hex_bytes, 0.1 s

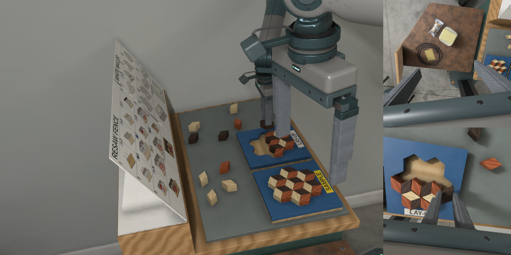R 176 858 1276, 0 100 0, -14 0 99, 26. L 133 406 504, 0 100 0, -39 0 92, 128. Base. Camera 955, -7 56 83, 99 13 0

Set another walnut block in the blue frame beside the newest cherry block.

7FB7F7833800800800E42800800800800800800000800800800
